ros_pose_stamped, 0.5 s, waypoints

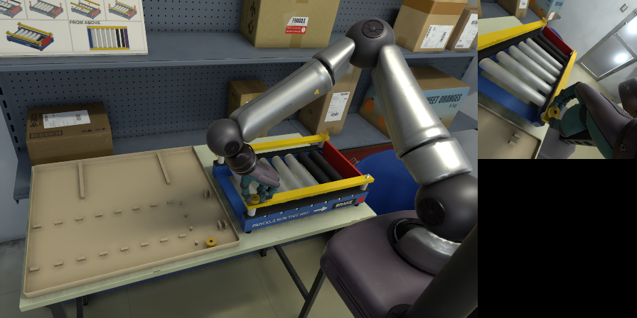R 379 185 129, 0 1 -100, 2 -100 -1, 19, tips 15 29 124, 24 64 126, 6 63 125, -10 43 56, -22 41 51. Base. Camera -156 539 710, 71 -38 -59, -39 -91 13
pose: {position: {x: 0.3793, y: 0.1854, z: 0.1292}, orientation: {x: -1.000, y: -0.010, z: -0.002, w: 0.005}}
gripper: {position: 0.0190}
thumb: {thumb_x: 0.0150, thumb_y: 0.0294, thumb_z: 0.1241}
index: {index_x: 0.0243, index_y: 0.0639, index_z: 0.1262}
middle: {middle_x: 0.0063, middle_y: 0.0629, middle_z: 0.1254}
ring: {ring_x: -0.0101, ring_y: 0.0434, ring_z: 0.0557}
little: {little_x: -0.0218, little_y: 0.0415, little_z: 0.0506}
base: {forward: 0.0000, left: 0.0000, turn_left: 0.000}

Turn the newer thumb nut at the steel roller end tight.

pose: {position: {x: 0.3821, y: 0.1853, z: 0.1292}, orientation: {x: -0.796, y: 0.605, z: -0.001, w: 0.002}}
gripper: {position: 0.0041}
thumb: {thumb_x: 0.0211, thumb_y: 0.0445, thumb_z: 0.1194}
index: {index_x: 0.0223, index_y: 0.0533, index_z: 0.1223}
middle: {middle_x: 0.0061, middle_y: 0.0564, middle_z: 0.1231}
ring: {ring_x: -0.0102, ring_y: 0.0437, ring_z: 0.0555}
little: {little_x: -0.0214, little_y: 0.0415, little_z: 0.0506}
base: {forward: 0.0002, left: 0.0001, turn_left: 0.000}
